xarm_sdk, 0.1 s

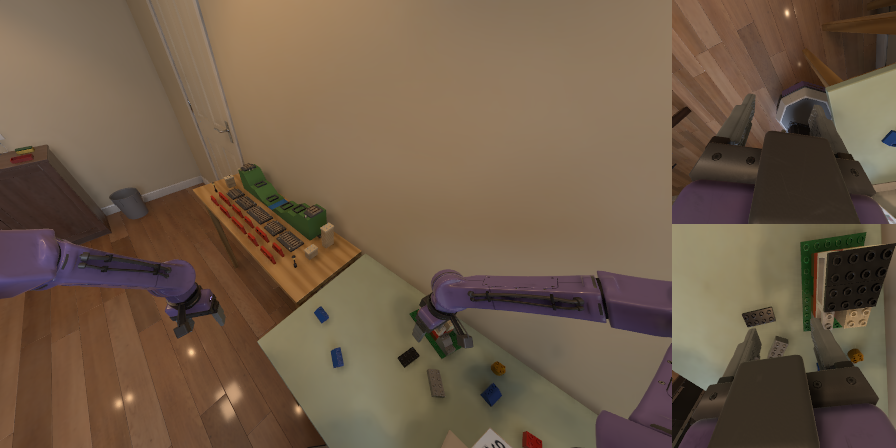R 397 -307 110, 1 -1 -100, 36 -93 1, 68. L 474 324 142, 0 0 -100, 9 -100 0, 73. Base. Camera 133 -9 769, 75 -8 -65, -11 -99 0
right.set_servo_cartesian([397.2, -307.0, 110.4, 179.3, -0.4, 21.1])
right.set_gripper_position(616)
left.set_servo_cartesian([473.8, 324.4, 142.0, -180.0, -0.1, 5.4])
left.set_gripper_position(664)
base.move(0.0, 0.0, 0.0)

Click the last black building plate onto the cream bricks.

right.set_servo_cartesian([369.4, -269.8, 60.3, 180.0, -0.2, 23.1])
left.set_servo_cartesian([474.5, 324.4, 141.2, -180.0, -0.1, 5.4])
